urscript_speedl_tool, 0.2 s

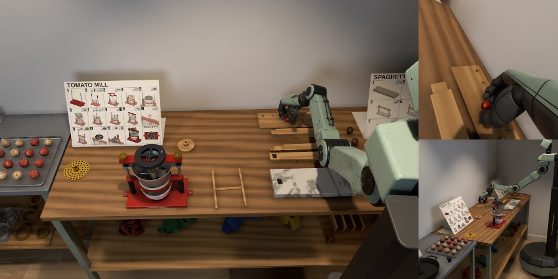R 367 1120 1234, 6 100 4, -53 0 85, 27, tips 20 33 148, 30 79 150, 8 80 150, -13 48 80. Base. Camera 1948, -1 72 70, 100 2 0

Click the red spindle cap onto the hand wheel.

speedl(in_tool([0.000, 0.000, 0.000, 0.00, 0.00, 0.00]), a=5)
rq_move(207)
set_thumb([-0.001, 0.019, 0.001])
set_index([0.000, -0.026, 0.000])
set_middle([0.000, -0.026, 0.001])
set_ring([0.000, 0.000, 0.000])
set_base([0.000, 0.000, 0.00])
